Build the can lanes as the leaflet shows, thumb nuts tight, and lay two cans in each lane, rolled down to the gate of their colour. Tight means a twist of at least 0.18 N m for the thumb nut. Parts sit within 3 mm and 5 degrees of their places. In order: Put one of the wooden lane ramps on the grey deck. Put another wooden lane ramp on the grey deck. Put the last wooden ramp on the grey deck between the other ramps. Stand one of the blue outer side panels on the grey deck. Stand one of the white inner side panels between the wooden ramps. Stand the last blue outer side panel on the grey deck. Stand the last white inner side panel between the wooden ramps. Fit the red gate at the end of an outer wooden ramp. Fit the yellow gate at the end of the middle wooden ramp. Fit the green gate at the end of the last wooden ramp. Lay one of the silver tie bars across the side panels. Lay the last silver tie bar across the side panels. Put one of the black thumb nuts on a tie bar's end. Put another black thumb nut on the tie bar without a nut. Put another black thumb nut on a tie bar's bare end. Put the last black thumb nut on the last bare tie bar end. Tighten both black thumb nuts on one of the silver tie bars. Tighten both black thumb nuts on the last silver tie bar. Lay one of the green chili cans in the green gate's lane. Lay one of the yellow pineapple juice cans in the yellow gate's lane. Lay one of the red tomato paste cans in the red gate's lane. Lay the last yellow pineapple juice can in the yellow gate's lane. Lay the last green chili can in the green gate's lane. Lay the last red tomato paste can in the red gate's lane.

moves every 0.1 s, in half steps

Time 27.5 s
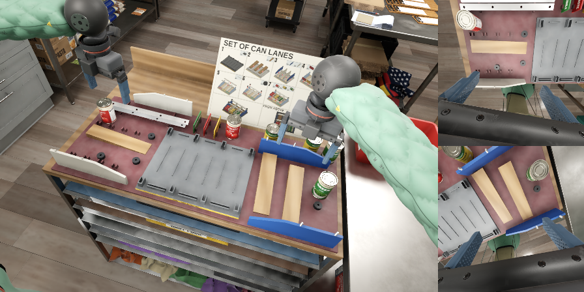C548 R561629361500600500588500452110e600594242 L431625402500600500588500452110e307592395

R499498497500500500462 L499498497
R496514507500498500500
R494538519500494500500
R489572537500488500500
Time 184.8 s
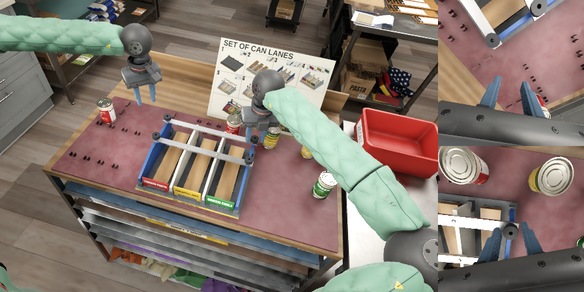C548 R540665401500600499600500508036e594614286 L451654428500600500417500445036e324594404

L584510460500408500500
L572508465500418500500
L554504473501438498500
R499496497 L536504481501460498500
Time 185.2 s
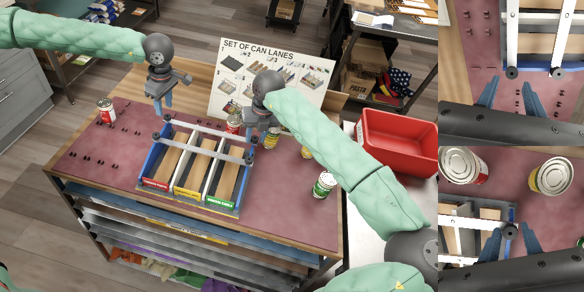C548 R540665401500600499600500508036e594614286 L465656422500600500457500410042e339587405

L517502489500478500500
L505498496500492500500
hold
hold
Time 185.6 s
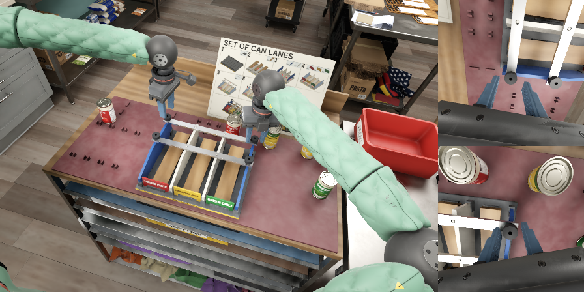C548 R540665401500600500600500508036e594614286 L466656422500600500462500407042e342586405

hold
hold
R499498497500490500500 L499512497500486500500
R499496497500480500500 L499524497500474500500
R498496499502478501500 L499532497500478500500
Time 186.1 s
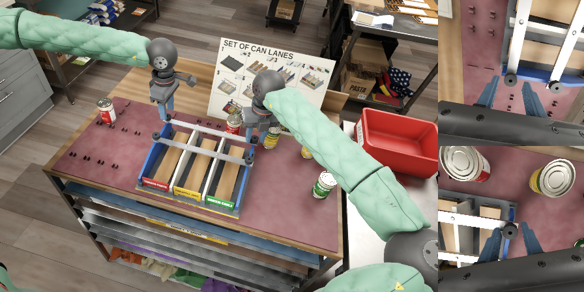C548 R540665401500600499599500515036e594614286 L466659422500600500471500404042e342586406

R498498499502482501500 L499532497
R499498497500490500500 L499520497
hold
hold
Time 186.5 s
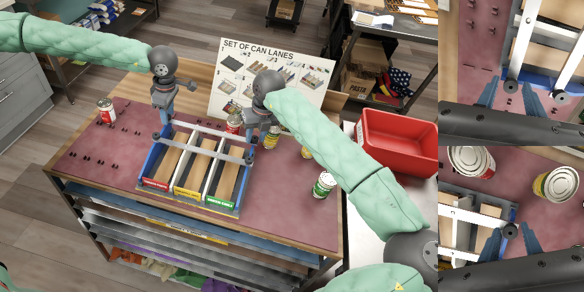C548 R540664401500600500597500523036e594615286 L466664422500600500475500403042e342588406

R499498497501500498484 L497498496500500500478
hold
R499498497500500500500
L499498497
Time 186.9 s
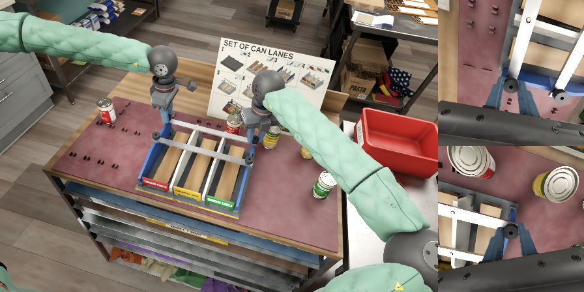C548 R540665401500600500597500523025e594615286 L466664422500600500475500403025e342588406

hold
R499498497500500500493 L499498497500500500493
R498498499500500500504 L499498497500500500504
hold
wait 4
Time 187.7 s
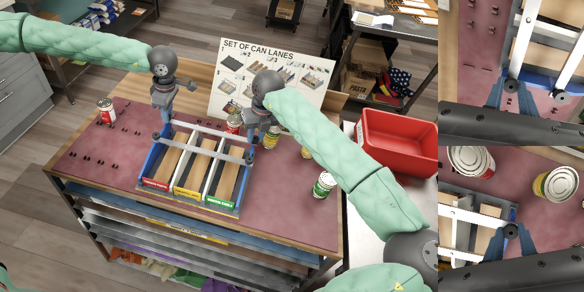C548 R540665401500600500597500523025e594615286 L466664422500600500475500403025e342588406

R499498497500544500500 L499498497500544500500e511514509
R499498497500588500500 L499498497500588500500
R499498497502608501500e493490508 L499498497500608500500
R499498497502610501500 L499498497500612500500
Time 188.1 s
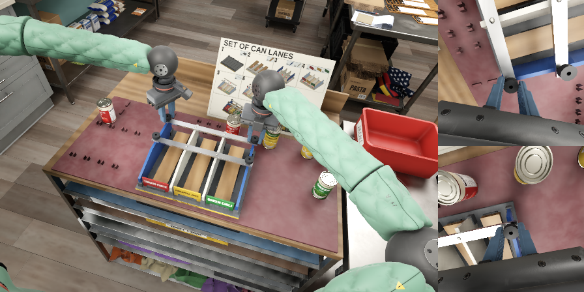C548 R540665401500600500593500464025e594612286 L466664422499600500424500435025e341592408

R499498497500608500500e492486510 L499498497500610500500e506534517
R499498497500610500500 L499498497500610500500
R499498497500610500500 L499498497500610500500
R501498498500608500500e491486509 L499498497498608499500e508532514
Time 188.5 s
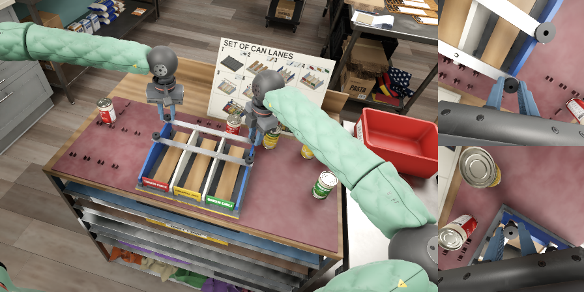C548 R540665401500600500539500408025e593609285 L466664422499600500400499510025e341598411

R499498497500612500500 L499498497500610500500
R499498497500610500500 L499498497501610498500
R499498497500610500500e490484510 L501498498500612500500e509532512
R499498497501610498500 L501498498500610500500
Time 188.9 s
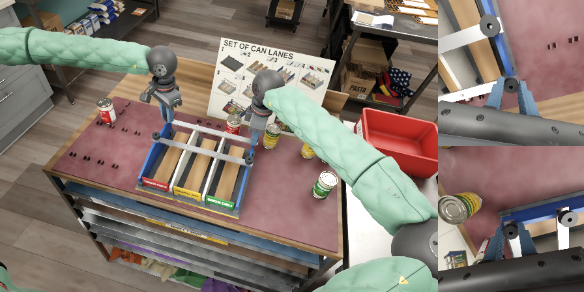C548 R540665401500600500461500408025e591604285 L466664422500600500438500578025e340603412

R500498496501612498500 L501498498500610500500e512528511
R500498496500610500500e488480509 L499498497498610499500
R500498496500610500500 L499498497500612500500
R500498496500610500500 L500498496500610500500e512528511
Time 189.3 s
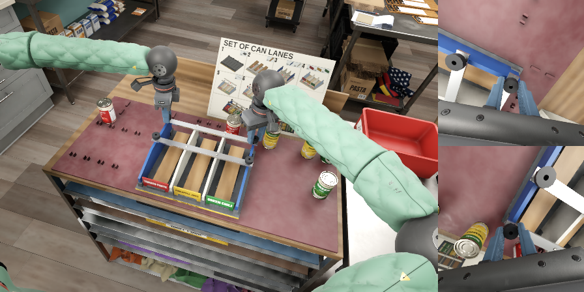C548 R540665401500600500406500465025e589598284 L466664422500600500514500599025e340608414

R500498496500608500500 L500498496500608500500
R500498496501608498500e484480512 L500498496500608500500e510526510
R499498497498608499500 L500498496498608499500
R499496497498610499500e481476514 L500498496500610500500e511524509
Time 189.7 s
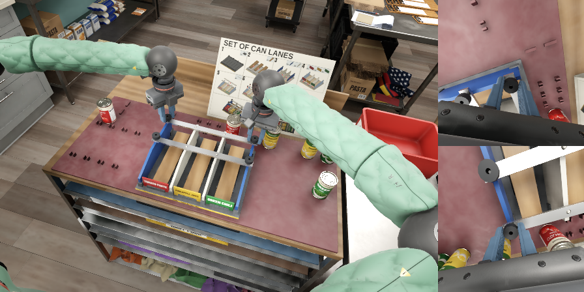C548 R540665401500600500410500543025e587592284 L466664422500600500581500559025e340612415

R500498496500608500500 L500498496500608500500
R500498496500608500500e482474513 L500498496499608502500
R500498496500610500500 L500498496499610502500
R497498496498608499500 L500498496500610500500e512520507
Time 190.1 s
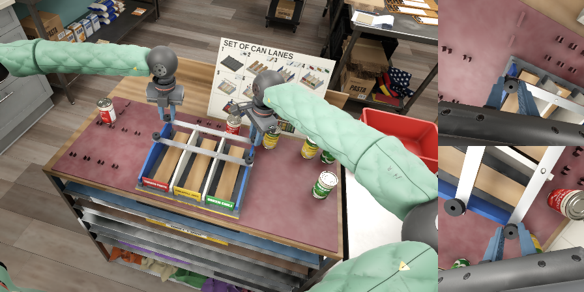C548 R540665401500600500459500591025e584585283 L466664422500600500600500493025e340616416

R499498497498608499500 L499498497498610499500
R499498497500610500500e474472518 L497498496500610500500
R499498497500608500500 L497498496500608500500
R499498497500600500500 L500498496499600502500e517518507
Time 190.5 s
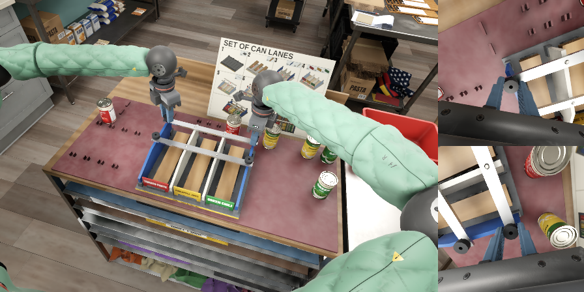C548 R540665401500600500537500593025e579577284 L466664422501600500564500423025e340620417

R499496497500564500500 L500498496499564502500
R499496497500524500500 L500496496502524501500
L500496496500504500500
hold
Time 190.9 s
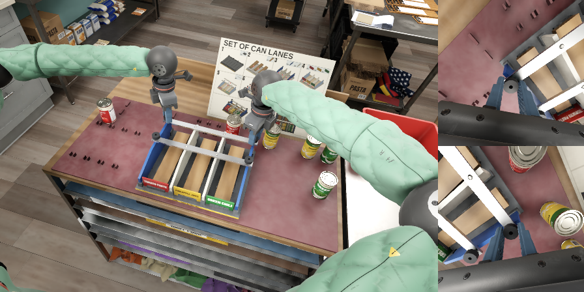C548 R540665401500600500562500579025e577574284 L466664422500600500539500408025e340621417

hold
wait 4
R499496497499500502510 L499496497500500500510
R499496497499500502508 L499496497500500500508
R500496496500500500500
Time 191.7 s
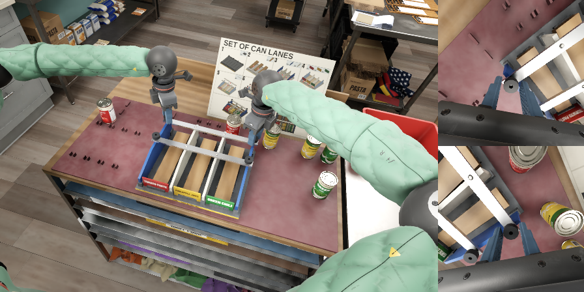C548 R540665401500600500562500579033e577574284 L466664422500600500539500408033e340621417

hold
R501498498500476500500 L499498497500476500500
R501498498500436500500 L501498498500434500500
R501498498500406500500e520544513 L502498497500404500500e512490500
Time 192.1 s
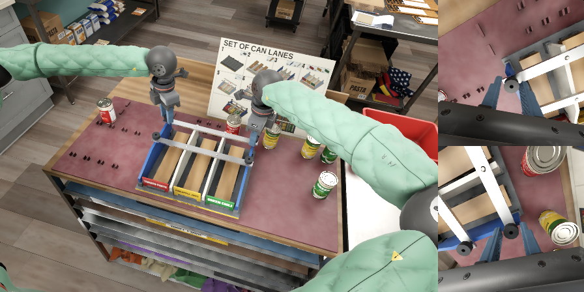C548 R540665401500600500535500594033e579577284 L466664422500600500566500424033e340620417

R500498496500396500500 L502496497500394500500
R499496497500394500500 L499496497500392500500e510486499
R499498497500392500500 L499496497500392500500
R499498497500394500500e516542516 L499496497500392500500
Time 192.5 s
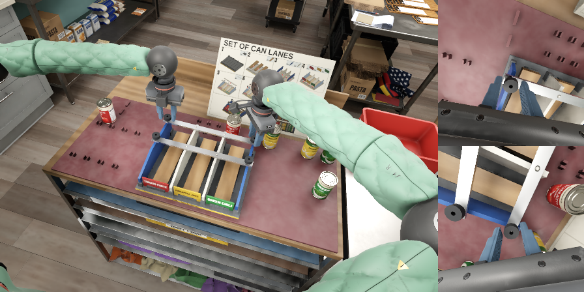C548 R540664401500600500459500591033e583585284 L466664422500600500600500493033e340616416

R500498496500394500500 L499498497500392500500
R499498497500394500500 L499496497500392500500e510486499
R499498497500394500500 L499498497500392500500
R498498499500392500500e510538515 L501496498500392500500
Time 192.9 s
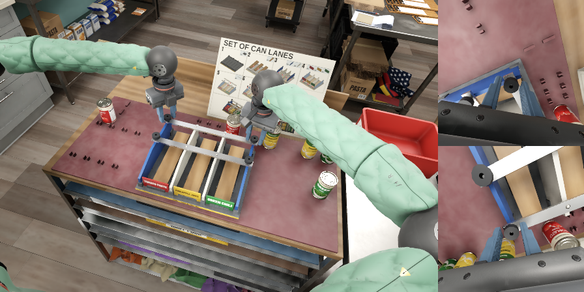C548 R540665401500600500407501537033e587592284 L466664422500600500575500566033e340613415

R501496498500394500500 L499498497500394500500e510486499
R501498498499392502500 L499496497500390500500
R499496497499392502500 L499496497500392500500
R499498497502392501500e507536516 L501496498500392500500e513484498
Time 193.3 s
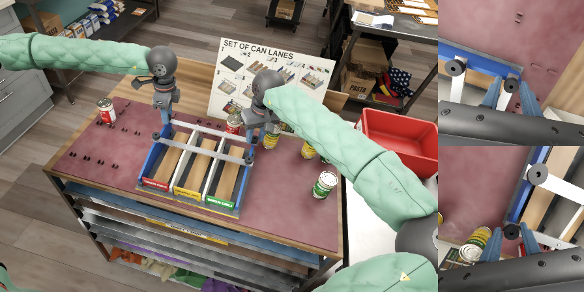C548 R540665401500600499409500459033e589598284 L466664422500600499506501600033e340609414

R499498497502394501500 L501496498502392501500
R499498497500394500500 L499496497502392501500
R499498497500396500500e503530515 L499498497500394500500e511484497
R499498497500394500500 L499498497500392500500
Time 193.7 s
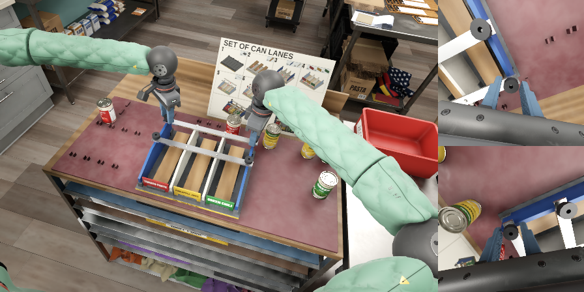C548 R540665401500600500464500407033e591603285 L466664422500600500433500574033e340604413

R499496497500392500500 L499496497500392500500
R501498498500394500500e503528515 L500496496500394500500e514482496
R501498498500394500500 L499498497500392500500
R499496497500394500500 L499496497502394501500
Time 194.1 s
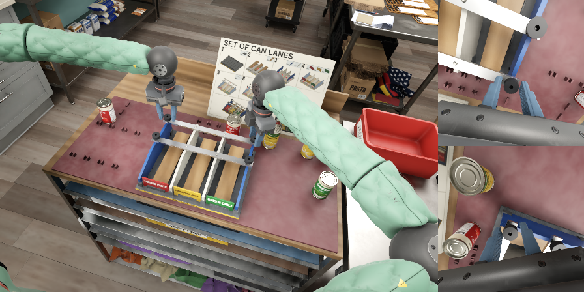C548 R540665401500600500540500408033e593608285 L466664422500600500400500505033e340599411

R498496499500394500500e501526514 L498498499502392501500e516480495
R498498499500394500500 L501496498500392500500
R499496497500392500500e501524514 L499496497500390500500e517476494
R499498497500392500500 L499496497500392500500
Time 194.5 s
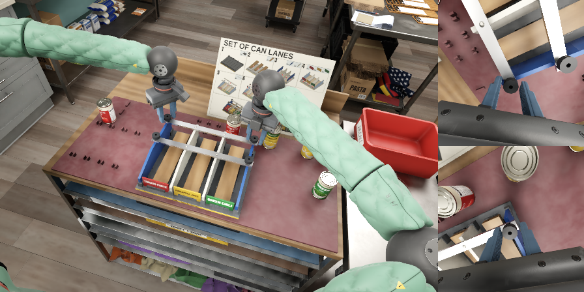C548 R540664401500600500593500463033e594612286 L466664422500600500426500432033e341593409

R499498497500394500500e500522512 L499496497500394500500
R499498497500416500500 L499496497500416500500
R498496499500460500500 L499496497500458500500
hold
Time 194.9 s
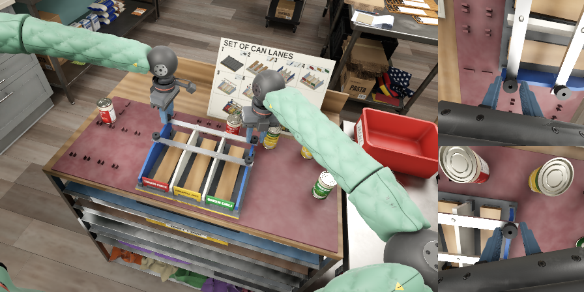C548 R540665401500600500600500510033e594614286 L466664421500600500467500406033e342589407

hold
R499498497500500500487 L498498499500502500487
hold
R499496497
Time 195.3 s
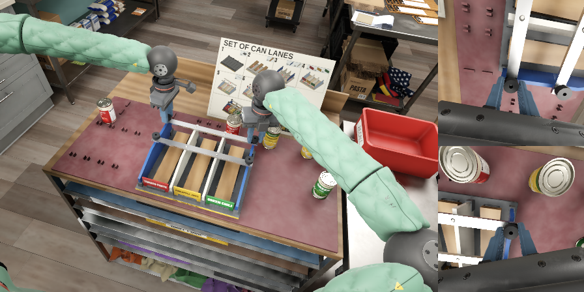C548 R540665401500600500599500510025e594614286 L466664422500600500466500406025e342589407

hold
R499496497500524500500 L499496497500524500500
R499496497500566500494 L499496497500566500494e512520511
R499496497500598500500 L499498497500596500500
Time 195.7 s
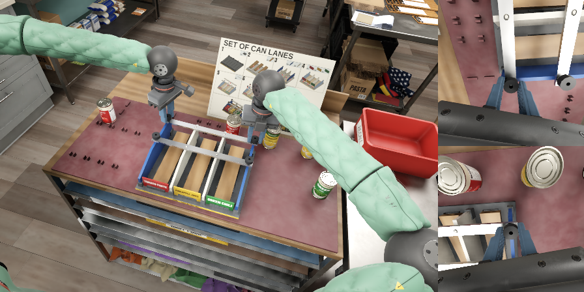C548 R540665401500600500598500479025e594614286 L466664422500600500439500421025e341591407

R499496497501608498500e492486510 L499498497500608500500
R499496497500610500500 L499498497500610500500
R499496497500610500500e491484509 L499496497501610498500e510532515
R499498497500608500500 L499496497500608500500
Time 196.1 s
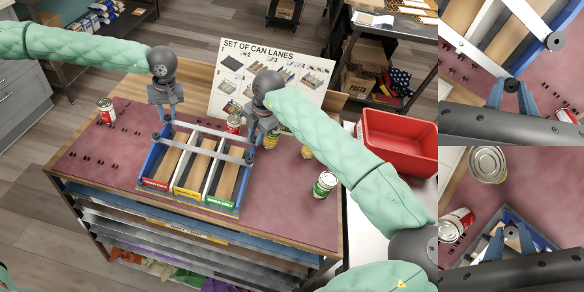C548 R540665401500600500553500415025e593610285 L466664422500600500401500489025e341596410

R499496497501608498500 L499498497500608500500
R499496497500610500500e490484510 L499498497500610500500e510532515
R499496497500612500500 L499496497500612500500
R499496497500610500500 L499496497500610500500
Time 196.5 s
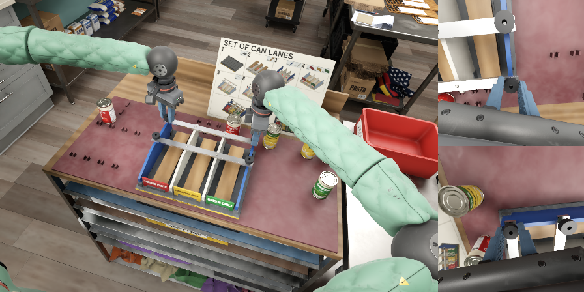C548 R540665401500600500476500403025e592605285 L466664422500600500423500564025e340602412

R499498497500610500500e490484510 L499498497500610500500e512528511
R500496496500610500500 L502498497500610500500
R500496496500610500500 L500496496500610500500
R500498496500610500500e487482511 L499496497498610499500e510528510
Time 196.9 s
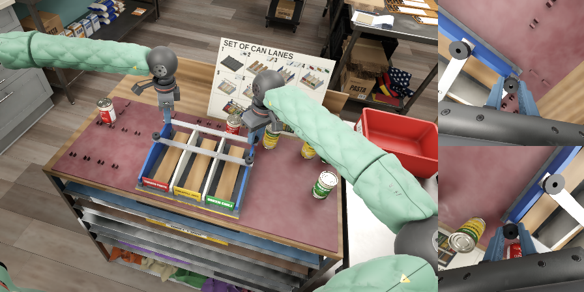C548 R540665401500600500413499450025e590600284 L466664422500600500492500600025e340607414

R499498497500608500500 L499496497498608499500
R499496497500610500500 L499496497500610500500
R500496496498610499500e485478515 L499498497500610500500e513526510
R500496496498610499500 L499498497500610500500
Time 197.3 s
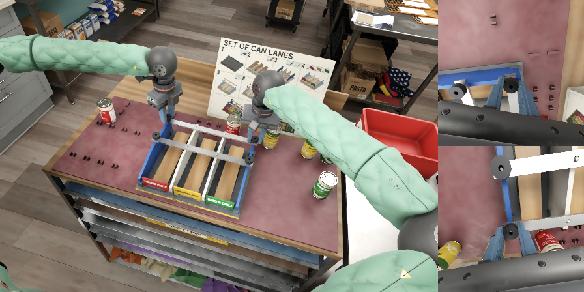C548 R540665401500600500404500527025e588594284 L466664422500600500566500575025e340611415

R497496496500610500500 L499496497500610500500
R497498496500610500500e481476514 L499496497500610500500e514524508
R500498496498610499500 L499498497500610500500
R500496496498610499500 L499496497500610500500
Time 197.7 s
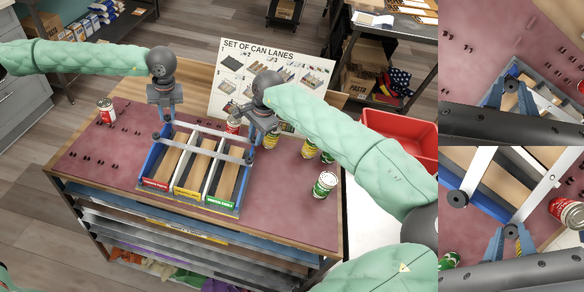C548 R540665401500600500454500589025e585587283 L466664422501600500600499504025e340615416

R499496497500608500500e478476515 L499498497499608502500e516520509
R499496497500608500500 L502498497500608500500
R500496496500610500500 L500496496500610500500
R499496497500610500500e473470519 L499496497500610500500e513520505
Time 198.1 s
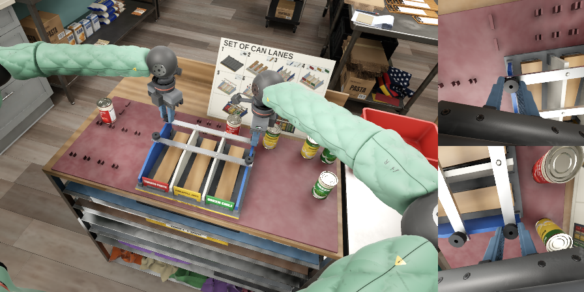C548 R540665401500600500531500595025e581580283 L466664422500600500573500431025e340619417

R497496496500612500500 L499498497500612500500
R499496497500586500500 L499496497500586500500
R499498497499542502500 L499496497500542500500
hold
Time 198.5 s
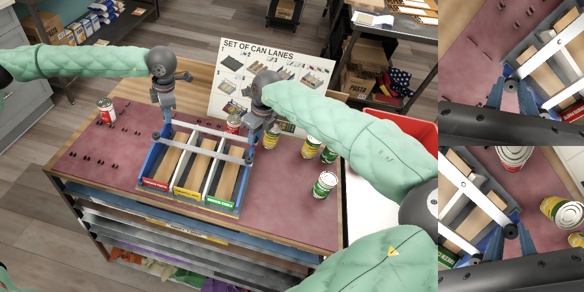C548 R540665401500600500572500569025e576574284 L466665422500600500531500405025e340622417

hold
R500496496500498500510 L502496497502500501510
R499496497500498500508 L502496497500500500508
hold
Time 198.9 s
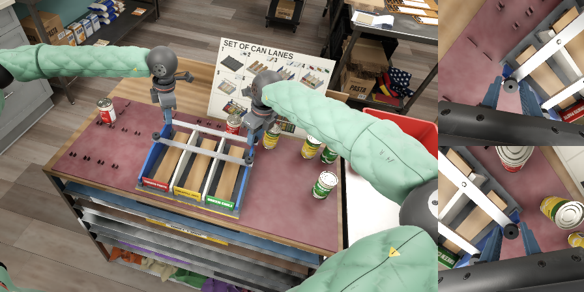C548 R540665401500600500572500569033e576574283 L466664422500600500531500405033e341622417

L499498497
R501498498500494500500 L499498497502492501500
R502498497500456500500 L499498497502454501500e509494500
R502498497500414500500e519540515 L501496498500414500500
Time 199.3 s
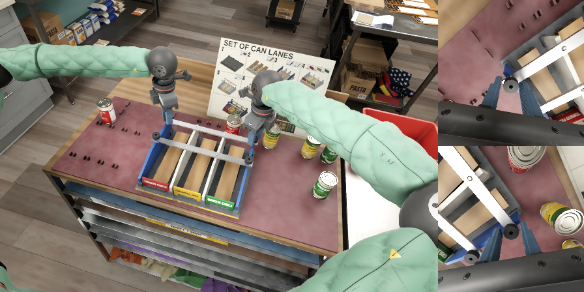C548 R540665401500600500555500583033e577575283 L466665422500600500552500414033e341621417

R500498496500394500500 L501496498500396500500
R499498497500392500500 L501496498500392500500
R499498497500390500500 L499498497500390500500e507490499
R501498498500392500500 L499496497500392500500
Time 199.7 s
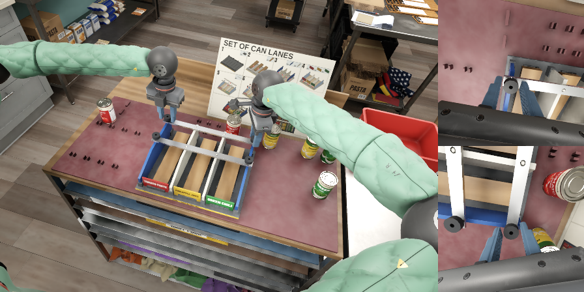C548 R540665401500600500479500598033e583583284 L466665422500600500597500477033e340618416

R499496497500392500500e515542515 L500496496500390500500e508486498
R499496497500392500500 L500496496500390500500
R499496497500388500500e512540516 L499496497501390498500
R501498498500390500500 L498496499500390500500
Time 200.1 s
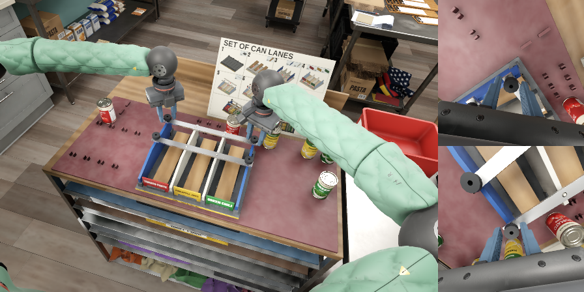C548 R540665401500600500421500562033e586590284 L466664422500600500590500544033e340614415

R499498497502390501500 L499498497500390500500e510484499
R499498497502392501500 L501498498500392500500
R500498496500390500500e507534516 L502496497500390500500
R499498497500392500500 L499498497500390500500e513486498
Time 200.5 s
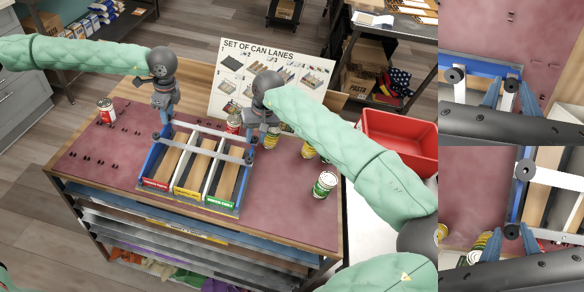C548 R540665401500600500403500476033e589597284 L466665421500600499520501598033e340610414

R498496499500390500500 L498496499502390501500
R499498497500390500500 L499494497500390500500
R499498497500392500500e506532515 L500496496500392500500e513482498
R501498498500390500500 L499496497500390500500
